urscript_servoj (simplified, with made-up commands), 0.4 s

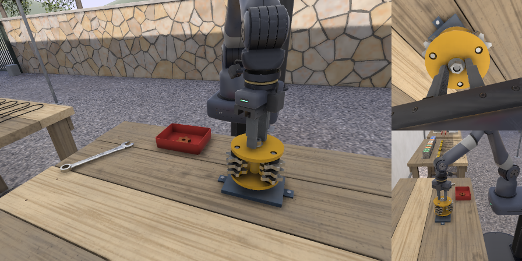R joints -20 38 82 0 59 131, 509 165 959, 0 0 -100, -94 35 0, 32. Torso joints 519. Base. Camera 947 231 1210, -80 -39 -46, -41 91 -7
servoj([-0.3513, 0.6679, 1.4324, 0.0004, 1.0383, 2.2805])
rq_move(180)
set_torso([0.519])
set_base([0.000, 0.000, 0.0000])

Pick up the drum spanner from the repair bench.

servoj([-0.3347, 0.6255, 1.4222, -0.0003, 1.0945, 2.2185])
rq_move(142)
set_base([0.000, 0.000, 0.0001])
